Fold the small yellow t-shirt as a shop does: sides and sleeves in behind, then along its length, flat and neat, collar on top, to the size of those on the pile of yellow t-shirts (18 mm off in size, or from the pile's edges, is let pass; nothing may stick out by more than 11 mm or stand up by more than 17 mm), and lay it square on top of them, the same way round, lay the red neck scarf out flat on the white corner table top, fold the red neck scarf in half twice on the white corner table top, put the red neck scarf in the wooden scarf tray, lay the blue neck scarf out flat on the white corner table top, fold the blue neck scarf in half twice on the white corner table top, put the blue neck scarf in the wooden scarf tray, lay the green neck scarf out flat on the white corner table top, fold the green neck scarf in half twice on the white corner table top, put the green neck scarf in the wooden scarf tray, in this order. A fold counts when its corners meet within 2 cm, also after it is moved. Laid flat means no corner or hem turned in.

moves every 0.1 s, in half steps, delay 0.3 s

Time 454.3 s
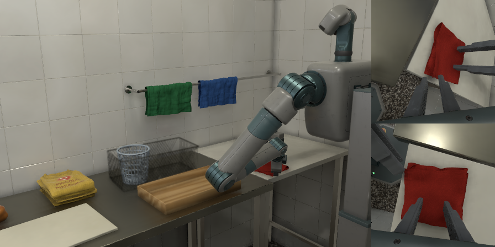C512 R606658719500600501431500573048e679571756 L608659691517571569517429569025e530623593

L503492510500500500497e499500514
L502490504e499498510
L502490500e499498506
L502490498500500500496e499498506
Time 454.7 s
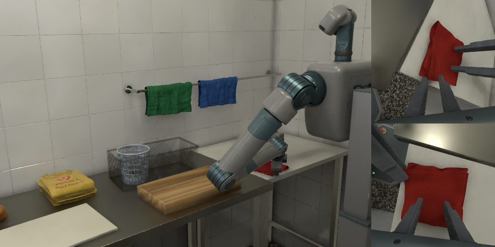C512 R606658719500600501431500573048e680571756 L609659695517571569517429569025e532625597

L502492500e498498504
L502494500e498498504
Le498498502
L502498498500498500494
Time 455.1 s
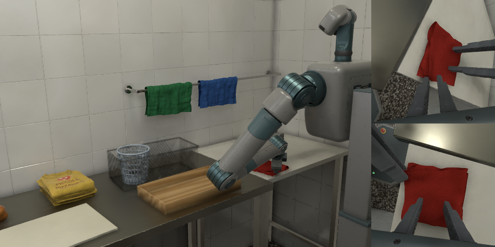C512 R606658719500600501431500573048e680571756 L609658695517571568517429569018e532624598

hold
L502498496500500500488
L499502494
L499504492
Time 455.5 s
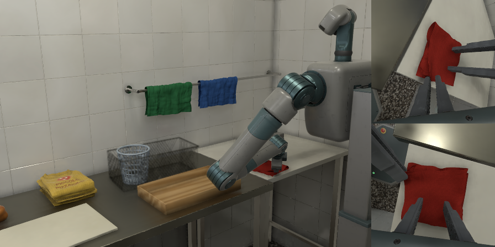C512 R606658719500600501431500573048e680571756 L609658696517571569517429569012e532624598

hold
hold
hold
hold
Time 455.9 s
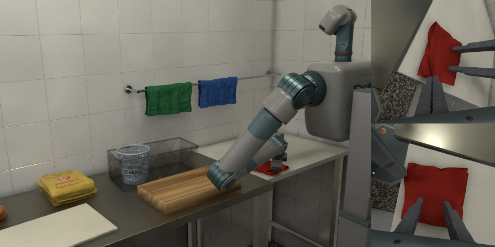C512 R606658719500600501431500573048e680571756 L609658695517571568517430569002e532624597

L498498496
L494498497
L490498495
L486498495
L484498495
R502500498 L484500495e481486492
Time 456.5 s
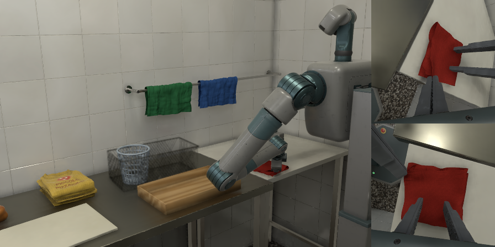C512 R606658719500600501431500573048e680571756 L609658694517571568517430569002e531624597

R502504498 L486504497e483488493
R502510498 L488506497e486490495
R500514498 Le492494497
R500518500
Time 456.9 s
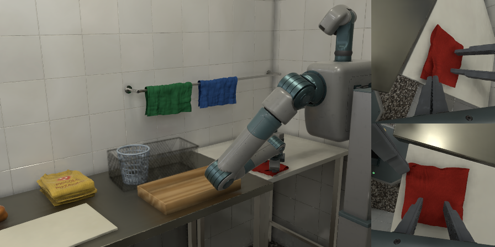C512 R606658719500600501431500573048e680571756 L606658694517571568517429569002e529623595

R502518500
R502520500
R502518498
R502516498
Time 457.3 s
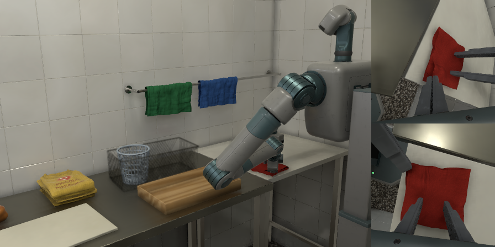C512 R606660719500600501431500573048e679572756 L604659694517571568517429569002e528621594

R502512498
R502508498
R502506500
R502504500
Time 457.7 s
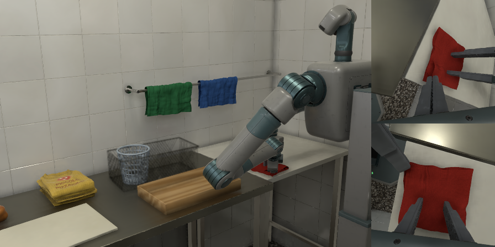C512 R606663719500600501431500573048e679574755 L604659694517571568517429569002e528621594

hold
hold
L502494504502500500513
L502490506
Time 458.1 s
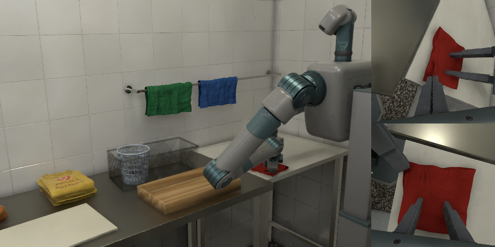C512 R606665719500600501431500573049e679575755 L604659694517571568517429569002e528621594

L502490506
hold
L502496498
L499496494500500500505
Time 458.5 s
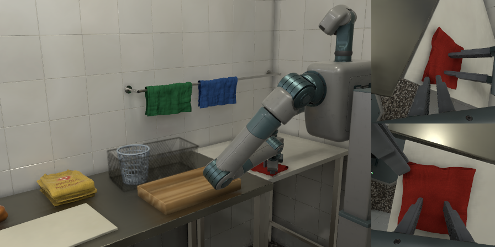C512 R606665719500600500431500573049e679575755 L604659694517570569517429568015e528621594

L499494486
L496492480500500500509
L498492472500502500500
L497492468500504500510
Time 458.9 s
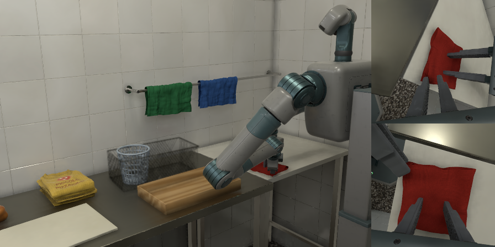C512 R606665719500600500431500573049e679575755 L604658694517570569517429568020e528621594

L501490462500508500500e478480478
L502490458500508500507e476476476
L502490458500508500500e476476476
L505492461500508500500e482482475
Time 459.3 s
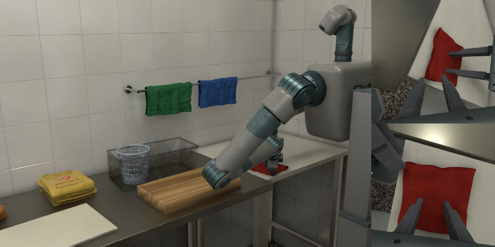C512 R606665719500600500431500573049e679575755 L604657690518570569517429568039e527620591

L504494472
hold
hold
hold
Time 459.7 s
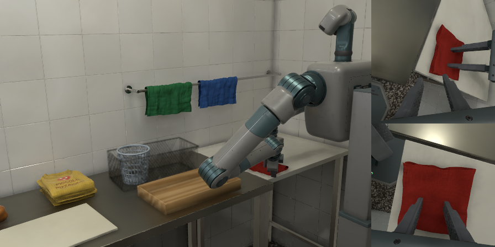C512 R606665719500600500431500573049e679575755 L604656684521570568520429567046e523617587

hold
R504500498
R508500499
R512500499
R518500498
R520500498
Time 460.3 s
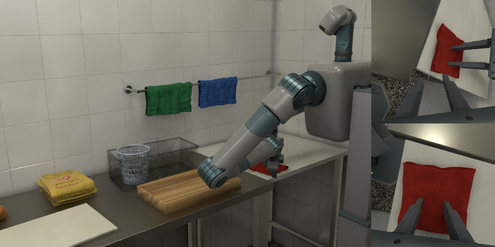C512 R606665719500600500431500573049e679575755 L604655682522570568521429567046e523617585

R522500498 L504500500
R524500498 L510500501500498500500
R526500498 L518502500502496500500
R526500500 L528502502504494500500
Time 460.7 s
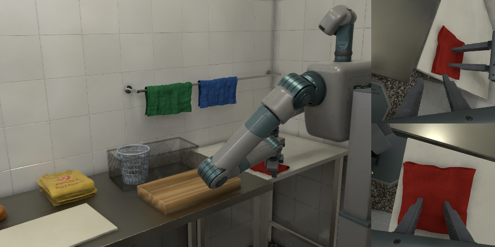C512 R608665719500600501432500573048e681575755 L604655682522570568521429567046e523617585

R528500498 L536504503506494499503
R528500498 L541504505508492499500
R528500500 L539506505508490499500
R526500500 L539506507508488497500
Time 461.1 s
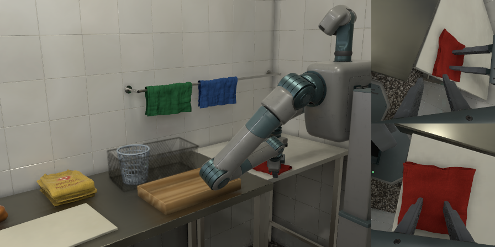C512 R611665719500600501431500573048e685575756 L606656683521570568520429567046e525619586

R526500500 L537508507508488497503e552536496
R524500498 L533508509510488497500e548532494
R524500498 L529510510510488497500
R522500498 L523510508510490499500
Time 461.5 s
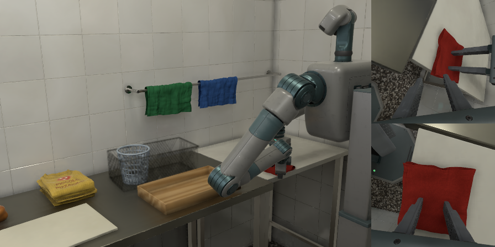C512 R616665719500600501431500573048e688575756 L612657684518567572516426565049e533626585

R520500498 L519508508510492499500
R516500499 L513508509512494499500
R514500499 L509508511514496497503
L505510510514498497500
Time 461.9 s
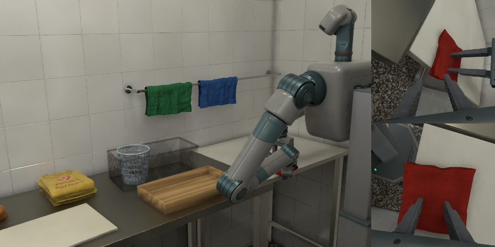C512 R619665719500600501431500573048e692575757 L616658685514563577511422562052e541631583

L503508510512500497503
L501506508510500499500
L501504506508500499500
L500502504
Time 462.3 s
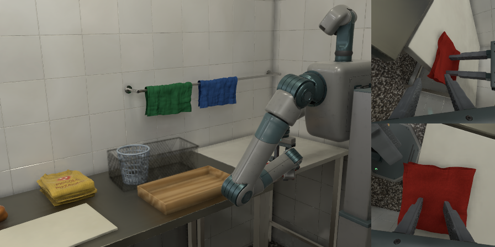C512 R621665719500600501431500573048e694575757 L618660687512557581508418557055e545633580

hold
L500500500
hold
hold
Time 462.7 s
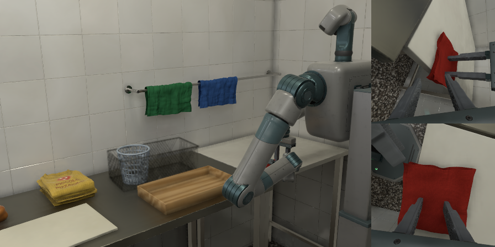C512 R622665719500600500431500573048e694575757 L618661689512553584508416553056e545633578

hold
L502502502500500500503
L502506506500500500505
L505512512
L505514516502500500505
L508514519
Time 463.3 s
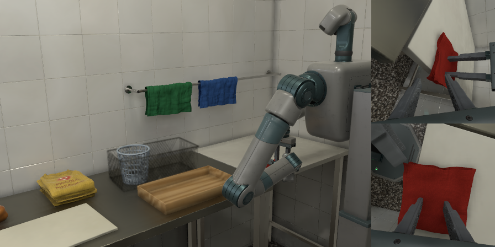C512 R622665719500600501431500573048e694575757 L618661689512553584508415553058e545633578

L506514522e502504524
L508510523e501504530
L506508526e501504532
L506504528e504504530
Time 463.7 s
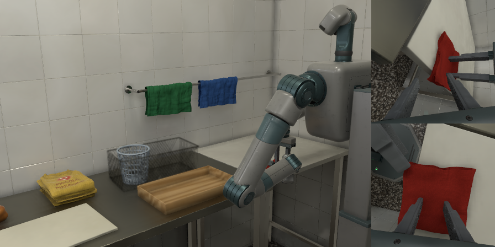C512 R622665719500600500431500573048e694575757 L619664691512553584507415552066e546634579

L506502528e506504530
L504500528e504504530
L504500526e504504528
L504500522e504504524
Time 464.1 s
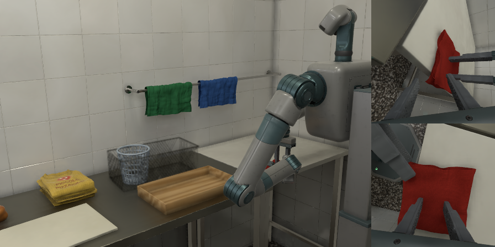C512 R622665719500600500431500573048e694575757 L620665695513553584507415552066e547635583

L503498518500500500497e504502520
Le501500514
L500494502500500500497
L500494496
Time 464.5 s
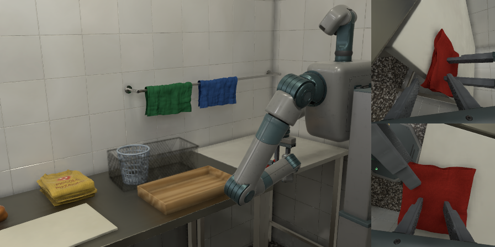C512 R622665719500600500431500573048e694575757 L620666700512553584507415552066e548635587

L499490494500500500497
L499492492
L499490492500500500495
L499492490
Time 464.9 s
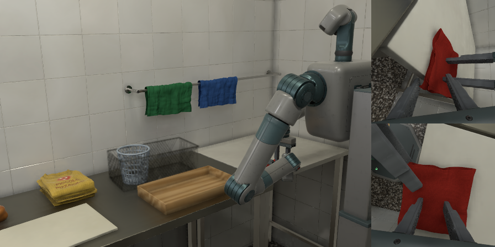C512 R622665719500600500431500573048e694575757 L620665701513553584507415552060e548635589

L499490492500500500493
L501492492
L501492494500500500495
L501492494
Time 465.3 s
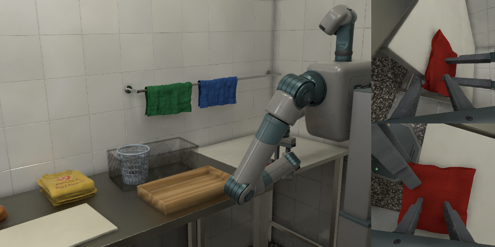C512 R622665719500600500431500573048e694575757 L620664700513553584507415552053e548635588

L499492494
hold
L502496496
hold
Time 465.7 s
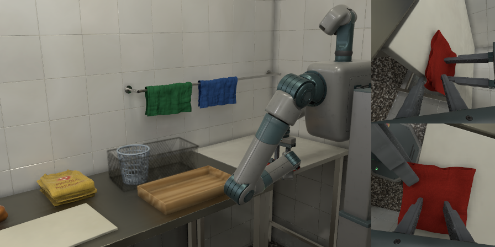C512 R622665719500600500431500573048e694575757 L620663699513553584507415552041e548635588

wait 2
L500498498500500500491
L500500496500500500482
L499502494
L501504494500500502491
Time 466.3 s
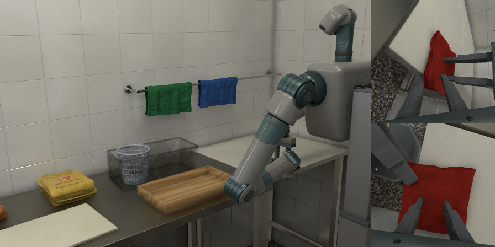C512 R622665719500600500431500573048e694575757 L620662699513553584507415553041e548635587

L501504494
L501506494500500500493
L499506494500500500493
L499508492
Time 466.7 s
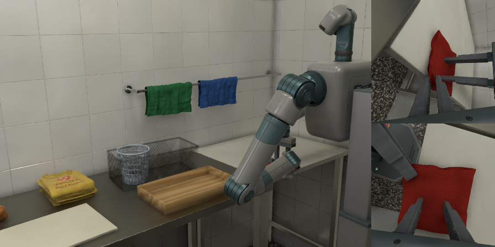C512 R622665719500600500431500573048e694575757 L620663698513553584507415553014e548635587

L499506494
hold
hold
hold
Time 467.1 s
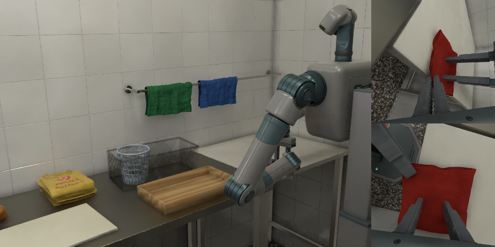C512 R622665719500600500431500573048e694575757 L620663698513553584507415552005e548635586

R500494498
R502488498
R500482500
R500476500
R500470498e501478508
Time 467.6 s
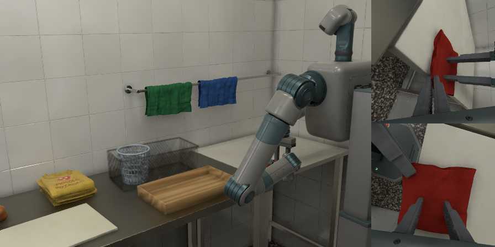C512 R622665719500600500431500573049e694575757 L620664697512553584508415552005e548635585

R500466498e499474508
R500460500
R502458502502500502500
R505456512504500504500
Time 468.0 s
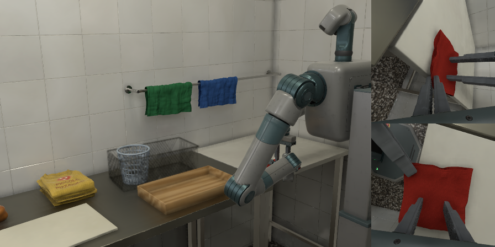C512 R622662719500600500431500573048e694573758 L620664697512553584508415552005e548635585

R508454527506500505500
R514450549507500507500
R522450566507500507500
R527448586509500509500
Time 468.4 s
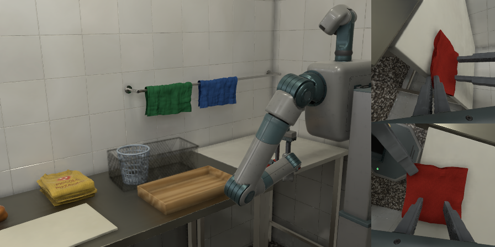C512 R622655720499600501431498573048e695568759 L620664697512553584508415552005e548635585

R532450598509500509497
R535450609509500507500
R538452613509500507500
R538454613508500505500
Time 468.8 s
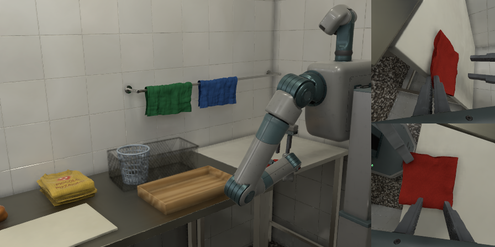C512 R624649728496600505432494573048e703562760 L620664697512553584508415552005e548635585

R537458607506500505500
R532462596506500505500
R527468582e548470494
R519478555
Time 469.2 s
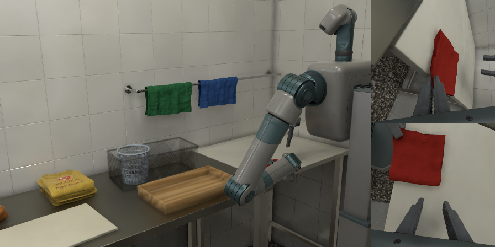C512 R630640748491599510432486572045e717555760 L620664697512553584508415552005e548635585

hold
R503494508502500500500
hold
hold
